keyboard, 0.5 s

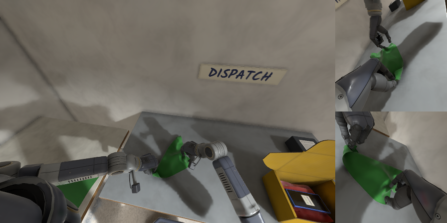R 107 647 329, 1 100 -1, -64 1 76, 17, tips 15 25 124, 15 69 125, 6 43 74, -10 40 66, -21 39 60. L -79 647 254, 2 100 2, -85 3 -53, 0, tips 15 -38 125, 17 -53 126, 6 -45 63, -10 -43 56, -22 -42 51. Base. Head 10 42. Camera 687, 0 67 74, 100 0 0

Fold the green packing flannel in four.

R> a1 f20 w2
